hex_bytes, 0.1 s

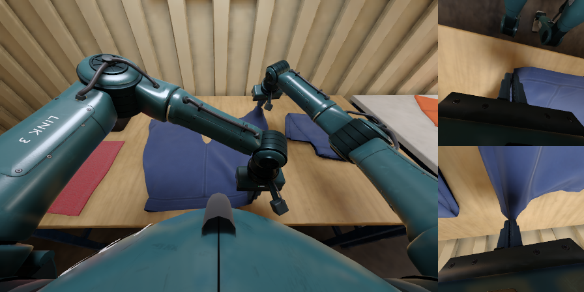R 193 378 605, 0 87 50, -100 5 -8, 1. L 100 426 185, 0 100 0, -100 0 1, 5. Base. Head 0 48. Camera 1288, 0 74 67, 100 0 0

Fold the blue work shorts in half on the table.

7C684479F8017EE850FFF8048227C0800800800F15800800800800800
